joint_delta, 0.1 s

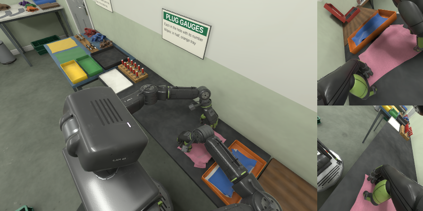R joints 77 29 -86 108 84 -67 -12, 378 -10 20, -1 -21 -98, -1 98 -21, 32, tips 15 24 124, 21 71 126, 4 70 126, -12 70 121, -28 72 110. L joints 80 11 -83 50 103 -70 -57, 580 17 19, 1 13 -99, 0 99 13, 30, tips 15 -24 124, 21 -69 125, 4 -69 125, -13 -70 122, -28 -72 109. Torso joints 337. Base. Camera 46 -208 794, 41 52 -75, 78 -63 -1

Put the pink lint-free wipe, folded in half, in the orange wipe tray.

R499493497496497500502511t500500500i501516501m499505501r500500500l500500500 L499500500500500500499500t500500500i499500500m500500500r500500500l500500500 B500500500
